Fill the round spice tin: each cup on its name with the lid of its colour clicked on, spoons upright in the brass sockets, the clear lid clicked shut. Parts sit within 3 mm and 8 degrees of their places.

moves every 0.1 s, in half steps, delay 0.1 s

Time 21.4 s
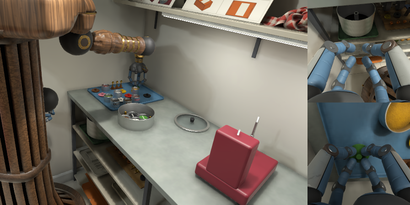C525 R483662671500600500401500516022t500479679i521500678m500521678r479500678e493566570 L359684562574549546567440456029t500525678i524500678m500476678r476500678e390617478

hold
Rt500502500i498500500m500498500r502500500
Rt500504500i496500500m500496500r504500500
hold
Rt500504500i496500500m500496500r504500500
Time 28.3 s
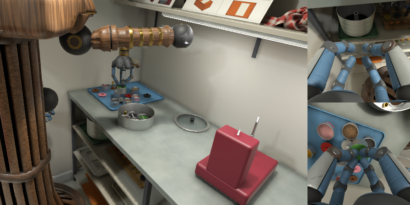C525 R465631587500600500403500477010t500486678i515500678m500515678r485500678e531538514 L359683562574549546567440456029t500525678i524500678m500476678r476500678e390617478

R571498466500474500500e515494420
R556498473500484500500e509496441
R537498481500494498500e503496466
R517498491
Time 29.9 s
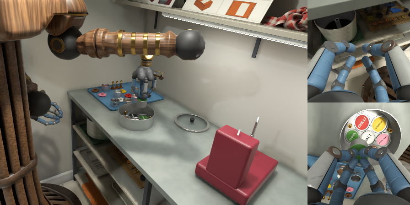C525 R498631545500600500401500485010t500486678i515500678m500515678r485500678e531536454 L375683556583549527555440442029t500525678i524500678m500476678r476500678e386618468

B497503477
hold
hold
hold
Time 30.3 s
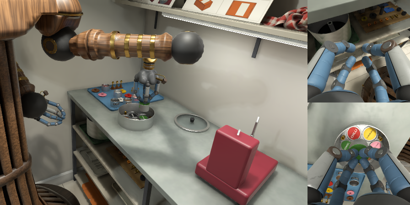C525 R500631537500600500400500490010t500486678i515500678m500515678r485500678e527536439 L379684554584549522551440439029t500525678i524500678m500476678r476500678e384618465

hold
hold
hold
hold
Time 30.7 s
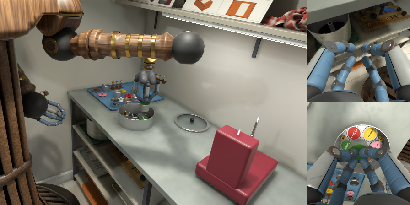C525 R500631536500600500400500490010t500486678i515500678m500515678r485500678e527536439 L379683554584549522551440439029t500525678i524500678m500476678r476500678e384618465

hold
R498498518
R499498537
R500496554500498500500
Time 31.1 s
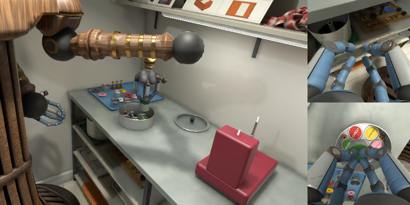C525 R500631539500600500400500490010t500486678i515500678m500515678r485500678e528536441 L379683554584549522551440439029t500525678i524500678m500476678r476500678e384618465

R500496565
R500496554e504500554
R499496537e501498540
R498496518
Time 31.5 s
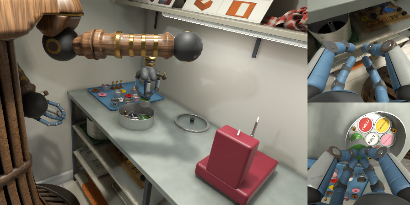C525 R501631552500600500401500489010t500486678i515500678m500515678r485500678e529537453 L379684554584549522551440439029t500525678i524500678m500476678r476500678e384618465

R497496503
hold
hold
hold
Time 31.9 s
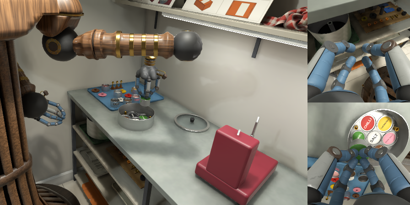C525 R501631553500600500401500490010t500486678i515500678m500515678r485500678e529537455 L379684554584549522551440439029t500525678i524500678m500476678r476500678e384618464

hold
hold
R498498501
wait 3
R497514499
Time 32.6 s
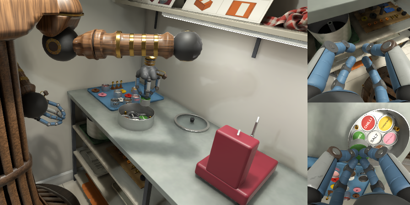C525 R501631553500600500401500489010t500486678i515500678m500515678r485500678e529538456 L379684554584549522551440439029t500525678i524500678m500476678r476500678e384618464

R499534498
R499554498
R499566498e503540507
R497564497e501536513
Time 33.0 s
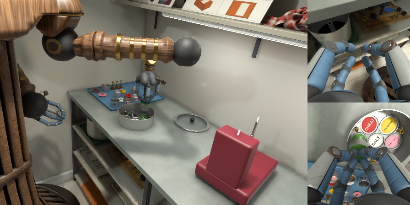C525 R502640553500600500401500489010t500486678i515500678m500515678r485500678e530543456 L379684554584549522551440439029t500525678i524500678m500476678r476500678e384618464

R496552500
R496534500
R497518499
R497512499
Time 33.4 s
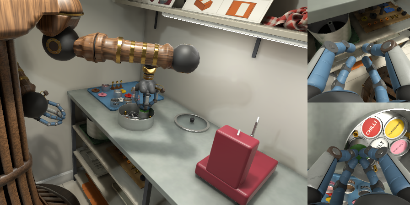C525 R502651553500600500401500489010t500486678i515500678m500515678r485500678e530550458 L379684554584549522551440439029t500525678i524500678m500476678r476500678e384618465

R497512499
hold
R499500498
hold
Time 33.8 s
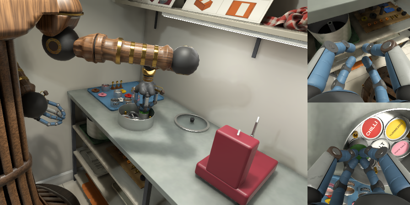C525 R501653553500600501401500489010t500486678i515500678m500515678r485500678e530551458 L379684554584549522551440439029t500525678i524500678m500476678r476500678e384618464

hold
R497498499
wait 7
Rt500508496i488500494m500488494r511499494
Rt500502499i497500498m500497498r503500498
Rt500499500i501500500m500501500r499500500
R499500498t500499500i501500500m500501500r499500500
Rt500498500i502500500m500502500r498500500
hold
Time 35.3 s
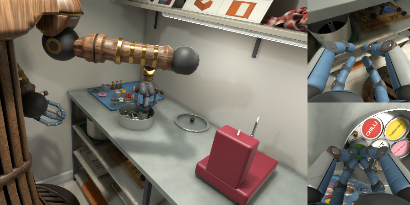C525 R502653553500600500401500489013t500484678i517500679m500517679r484500678e530551458 L379684554584549522551440439029t500525678i524500678m500476678r476500678e384618464

hold
R498500501m500501500
Rr498499500
Rt500498500
R498494501
R498476501r497499501
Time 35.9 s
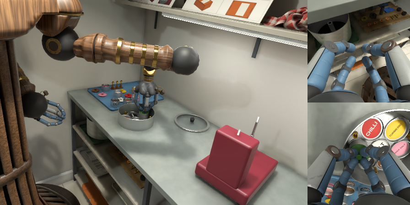C525 R502653553500600500401500489015t500483678i518500678m500518678r484501677e530551458 L379684554584549522551440439029t500525678i524500678m500476678r476500678e384618464

R496458501
R488446507
R476446516498502501500i501500500
R456456535498504501500e498478550
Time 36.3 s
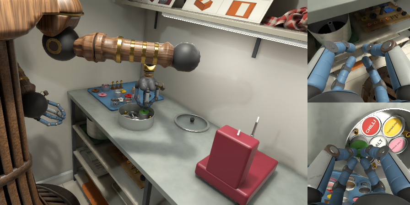C525 R501645554500600500401500490017t500482678i518500678m500518678r481500678e530547458 L379684554584549522551440439029t500525678i524500678m500476678r476500678e384618465

R435472554500506500500t500499501e498488570
R420486564500508500500e493502591
R417494567500510500500m500501501e488508599
R415498568500510500500e483512599
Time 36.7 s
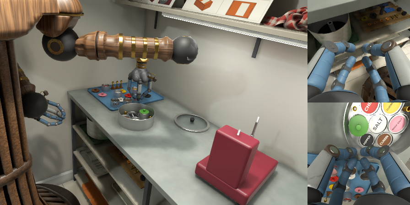C525 R488639565500600500400500494018t500481679i519500678m500518678r481500678e529544473 L379683554584549522551440439029t500525678i524500678m500476678r476500678e384617465

R415498568500510500500e477516599
R416496570502510499500e474512596 Le502500499
R415496568502510499500e467514597
R415498568500512500500e464510594
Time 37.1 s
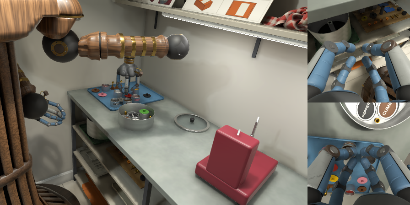C525 R470638580500600499400500502019t500481679i519500678m500519679r481500678e524546495 L379683554584549522551440439029t500525678i524500678m500476678r476500678e385618464

R415500568501512502500e456514595
R416498570503510501500e454512589
R415500568502510499500e448512587
R415498568502510499500e443510585
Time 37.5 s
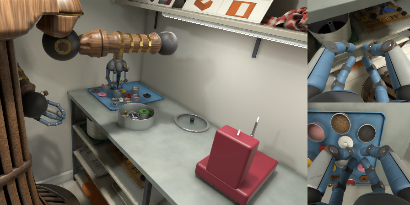C525 R451639596500600499401500511019t500481679i519500678m500519679r481500678e514549517 L379684554584549522551440439029t500525678i524500678m500476678r476500678e384617464

R416502565502508499500e441512579
R423510561503506501500e440518571 Le500502500
R433516552503504501500e447520557
R458524534
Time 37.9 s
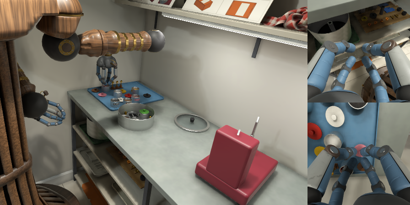C525 R433640611500600499402500518019t500481679i519500678m500519679r481500678e501551535 L379684554584549522551440439029t500525678i524500678m500476678r476500678e385618464

R478528515
R493516505
hold
R499498498500502500500
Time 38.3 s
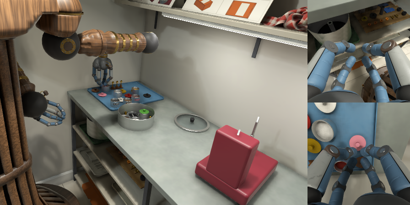C525 R427645616500600500402500518019t500481679i519500678m500519679r481500678e495555541 L379684554584549522551440439029t500525678i524500678m500476678r476500678e384617464

hold
hold
R499512498t500499500i502500501m500501500r498500501
R501526497
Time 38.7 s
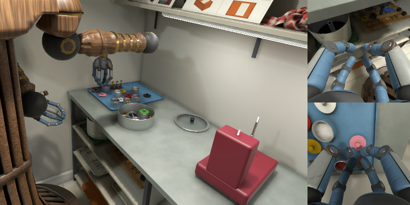C525 R427645616500600500402500519019t500481679i519500678m500519679r481500678e495555541 L379684554584549522551440439029t500525678i524500678m500476678r476500678e384617464

R502540499502500499500t500499500
R500550500i501500500m500501500r499500500e494528502
R499552498e494524502
R497542499
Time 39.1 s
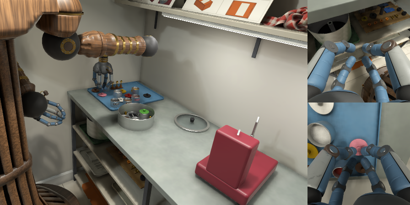C525 R428654616500600500402500519021t500480679i520500679m500520679r480500679e495560541 L379684554584549522551440439029t500525678i524500678m500476678r476500678e384617464

R497528499
R497518499
R497508499
hold
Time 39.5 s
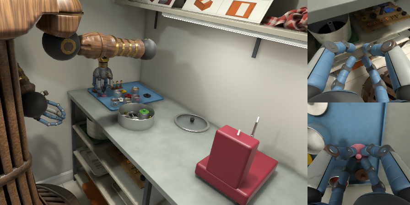C525 R428661616500600500402500519021t500480679i521500679m500521679r479500679e494564541 L379683554584549522551440439029t500525678i524500678m500476678r476500678e384617464

hold
Rt500503500i497500500m500497500r503500500
Rt500505500i495500500m500495500r505500500
R497500499t500505500i494500500m500494500r505500500
Rt500505500i494500500m500494500r506500500
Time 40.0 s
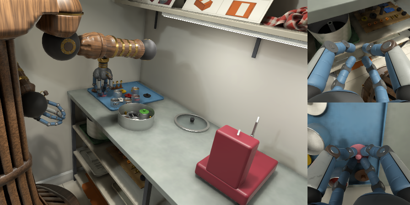C525 R428661616500600500402500519016t500482679i519500679m500519679r481500679e494564541 L379684554584549522551440439029t500525678i524500678m500476678r476500678e384617464

Rt500500499i494500499m500494499r501500499
R499502498t500503498i496500498m500495498r504500498
Rt500509496i490501494m500489494r511500494
Rt500513493i484501490m500484490r518501490
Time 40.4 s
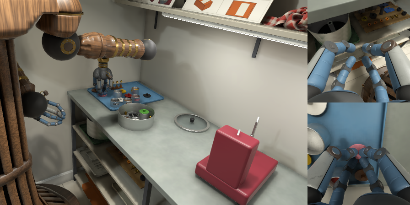C525 R428661616500600500402500519011t500484679i514499679m500515680r483499679e494564541 L379684554584549522551440439029t500525678i524500678m500476678r476500678e384617464

Rt500514492i482501489m500482489r520501489
Rr519500489
Rm500482489
hold
R497498499
R497484499
R497466499
R497446499e504468500
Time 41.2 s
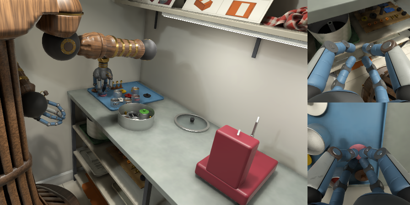C525 R428660616500600500402500519009t500485679i514500679m500514679r484500679e494563541 L379684554584549522551440439029t500525678i524500678m500476678r476500678e384617464

R499434498e504464500
R512438497e513466490
R528450495
R553462492
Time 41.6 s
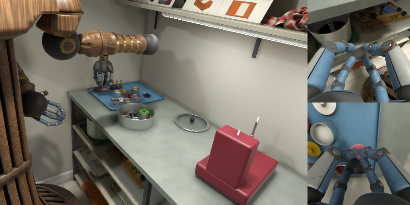C525 R429648616500600501402500519009t500485679i514500679m500514679r484500679e497556539 L379684554584549522551440439029t500525678i524500678m500476678r476500678e384617464

R575476488
R589488486e543490451
R594494487e539488452
R594496488e537496451
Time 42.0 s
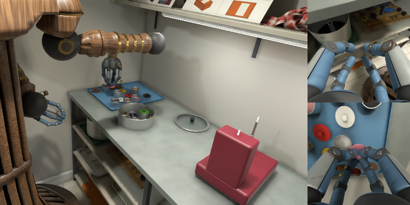C525 R445642614500600501402500519009t500485679i514500679m500514679r484500679e505552530 L379684554584549522551440439029t500525678i524500678m500476678r476500678e384618464

R594498487e532500455
R593500485e531498453
R591500485t500512493i483499489e528500457
R585498488e522504463 Le501502502
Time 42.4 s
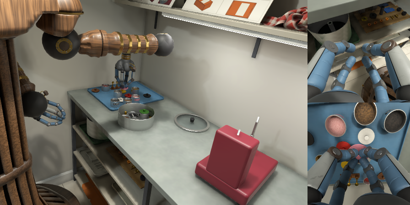C525 R467642611500600500402500519009t500485679i514500679m500514679r484500679e513551519 L379684554584549522551440439029t500525678i524500678m500476678r476500678e384617464

R574500490e517504467
R554504494e511502479
R530510495
R514502497
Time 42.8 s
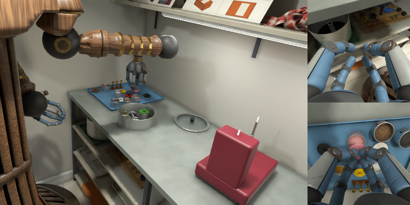C525 R484643609499600500402499519009t500485679i514500678m500514679r484500679e517552512 L379684554584549522551440439029t500525678i524500678m500476678r476500678e384617465

hold
hold
hold
R496518495i484500490m499481488r519499489
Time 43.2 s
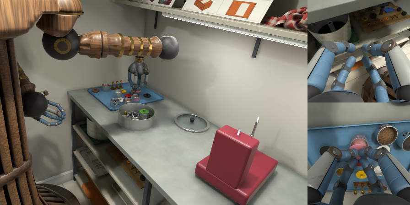C525 R486643608500600500402500519009t500485679i514500678m500514679r484500679e518552511 L379684554584549522551440439029t500525678i524500678m500476678r476500678e384617464

R495536493
R496538495
R497530497
R496522500e497510503
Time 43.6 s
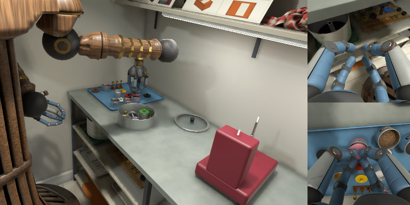C525 R486650608500600500402500519009t500485679i514500678m500514679r484500679e517556511 L379684554584549522551440439029t500525678i524500678m500476678r476500678e384617464

R497516499
R497514499
R497520499
hold
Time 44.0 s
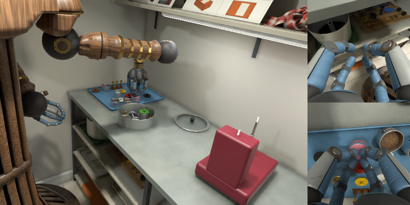C525 R485653608500600501402500519009t500485679i514500678m500514679r484500679e517557511 L378683554584549522551440439029t500525678i524500678m500476678r476500678e384617464

R497518499t500513493i482500489m500482489r518500489
hold
hold
R497500499
R497480499
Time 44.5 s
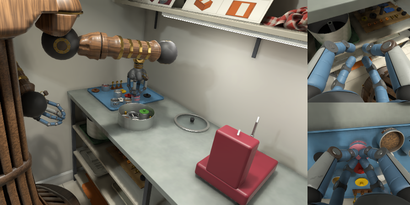C525 R485653608500600501402500519009t500485679i514500678m500514678r485500679e517558512 L379684554584549522551440439029t500525678i524500678m500476678r476500678e384617465

R497450499e503472501
R496424495e506456493
R495422487500498500500e507460491
R497434475498496501500e510468481
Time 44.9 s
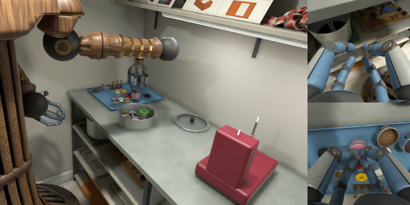C525 R485644608500600500402500519009t500485679i514500678m500514679r484500679e518552511 L379684554584549522551440439029t500525678i524500678m500476678r476500678e384617464

R496454452498494501500e518478463
R494466431500494500500e524476445 Le501500502
R491482413500492500500e527482431
R491488402498490501500e526488423
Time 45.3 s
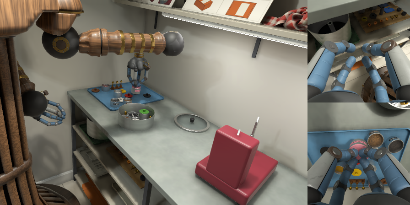C525 R485633598500600501401500515009t500485679i514500678m500514679r484500679e522545502 L379684554584549522551440439029t500525678i524500678m500476678r476500678e384617465

R491490400498490501500e524490419 Le500500500
R490496399498490501500e521498418
R491496400498490501500e517494418
R491502400498488501500e514494415
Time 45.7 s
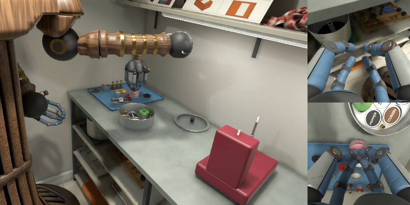C525 R483631576501600501400501508009t500485679i514500678m500514679r484500679e527542483 L379683554584549522551440439029t500525678i524500678m500476678r476500678e384617464

R491500400498488501500e510492412
R491496400498490501500e506490412
R490498399498490501500e501494411
R491500400498492501500e498494408
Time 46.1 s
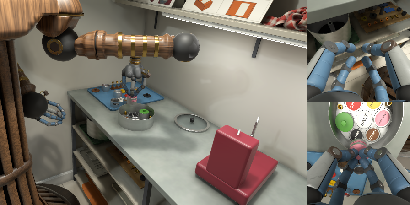C525 R482632553500600501400500499009t500485679i514500678m500514679r484500679e530540463 L379684554584549522551440439029t500525678i524500678m500476678r476500678e384618464

R492502409498494501500e494492414
R492504419498494501500
R492506443
R495510465
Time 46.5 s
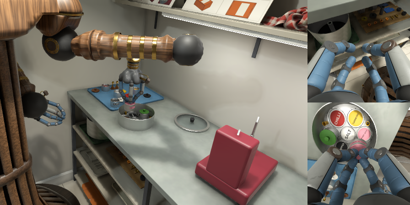C525 R480632533500600501400500493009t500485679i514500678m500514679r484500679e528539444 L379684554584549522551440439029t500525678i524500678m500476678r476500678e384618465

R496506484
L498500501
hold
hold
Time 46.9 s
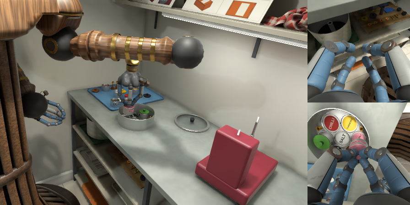C525 R480634528500600500400500493009t500485679i514500678m500514679r484500679e528540439 L379684554584549522551440439029t500525678i524500678m500476678r476500678e384618465

R498512501
R498530501
R498548501498500501500
R498558501
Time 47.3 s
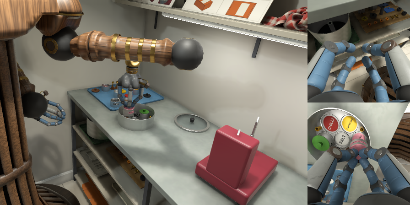C525 R480637528500600500400500493009t500485679i514500678m500514679r484500679e528542440 L379684554584549522551440439029t500525678i524500678m500476678r476500678e384618465

R497552499499500498500
R497540497
R497526497i483500490
R497516499e501508497
